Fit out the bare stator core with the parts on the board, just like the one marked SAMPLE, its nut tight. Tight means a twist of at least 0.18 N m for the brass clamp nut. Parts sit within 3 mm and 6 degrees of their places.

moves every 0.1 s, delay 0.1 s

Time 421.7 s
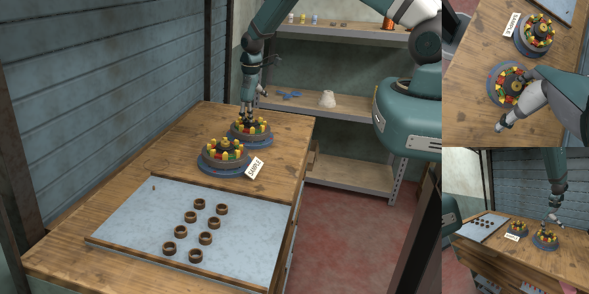C526 R534607552544580542443560444096t515487623i522606624m504609624e565486499

R504500492501558500500m500493502
R502500491500558500500i498498501m500493502
R501500491500558500500m500493502
R499501491500558500500m500492501
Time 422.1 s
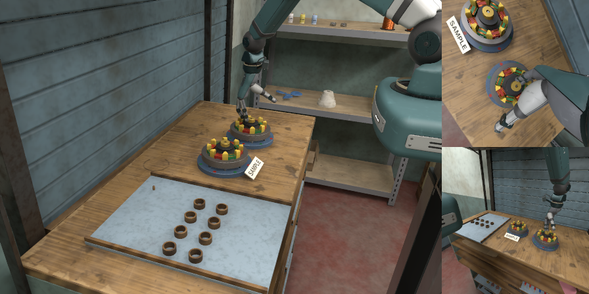C526 R535607547560580495421560506096t515487623i522606624m504608625e566487500

R497500491500558500500m500492501
R495500492500557500500
R494500493500557500500
R493500495500558500500
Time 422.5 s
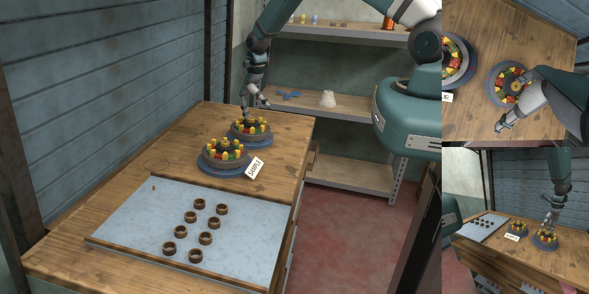C526 R532607542537580453451560563096t515487623i521606624m504607625e568486501

R492500496500558500500
R491500498499558500500i499497501m500493501
R491500500499558499500
R491500502499557500500
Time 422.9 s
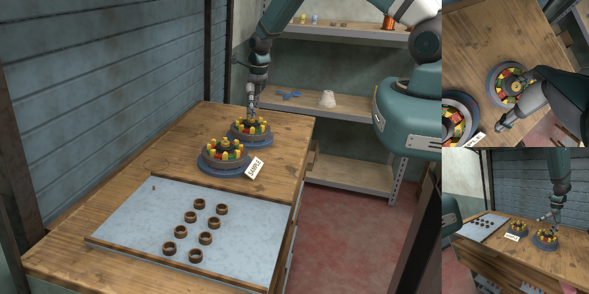C526 R527607541489580441514560579096t515487623i521605624m504606625e569484500

R492500503500557500500
R493500505500557500500
R494500506500558500500
R496500507500557500500i499499500
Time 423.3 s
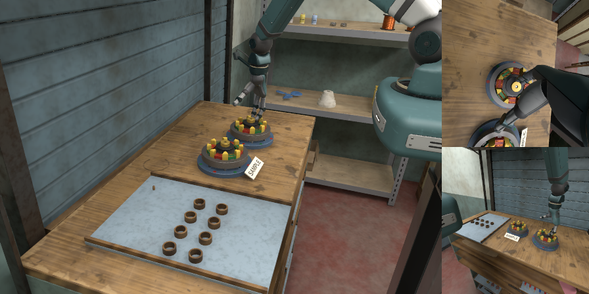C526 R522607545449580468568560542096t515487623i521605624m504607625e568483499

R497500508500557500500
R499500509500557500500
R500500508500553500500m501492502
R499500505500534500500i500498501
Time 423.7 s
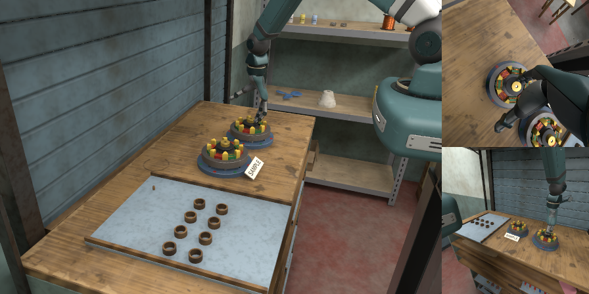C526 R522607550442580516577560478096t515487623i521606624m504607625e567483498

R498499503501513500500
R497499502501503501500m501492501
hold
hold
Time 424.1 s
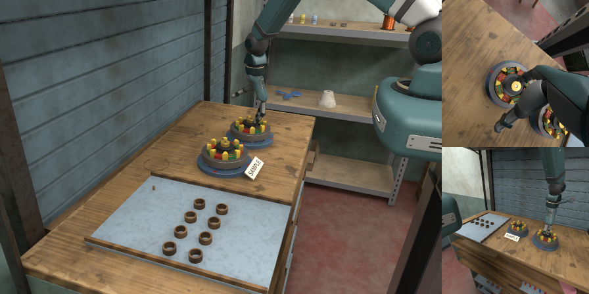C526 R523607551447580528571560463096t515487623i521606624m504607625e566483498

R503500499i500497501
R508500496501496501500
R506499495500477500500i500499500
R502499496500456500500i500502499
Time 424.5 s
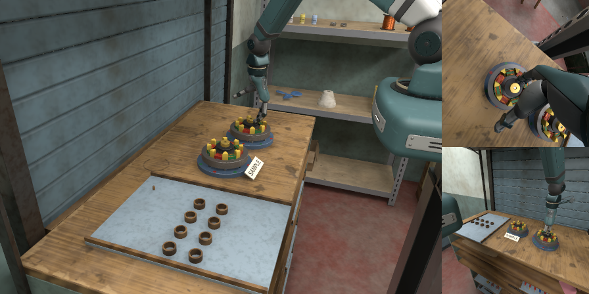C526 R525607550445580525573560467096t515487623i521603625m505600626e567482498

R499500497500445500500m500505499
R499500497500443500500m499507499
R500500496500444500500
R501500496500444500500
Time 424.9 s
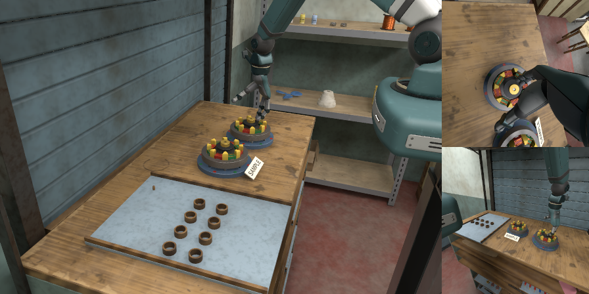C526 R524607547444580478575560529096t515487623i521605624m504604626e569482499

R501500497500443500500m500501500
R502500497500443500500
R503500497500444500500
R503500497500444500500
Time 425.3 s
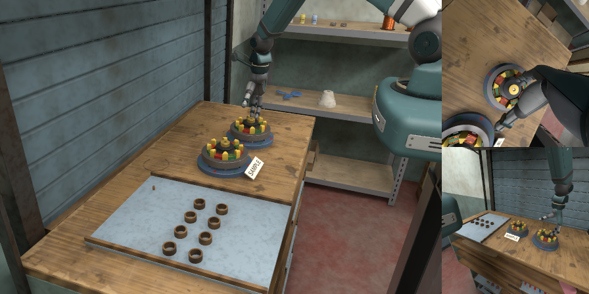C526 R527607544479580444528560574096t515487623i521605624m504606625e569484501

R503500499500443500500
R503500500500443500500
R504500500500443500500
R504500500500444500500
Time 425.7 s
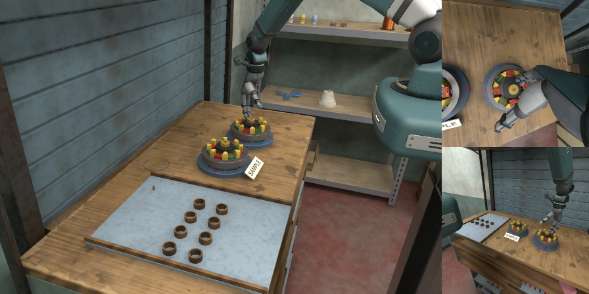C526 R530607544528580446464560571096t515487623i521605624m504606625e568487502

R503500501500444500500
R503500502500444500500
R502500503500443500500
R502499503500443500500
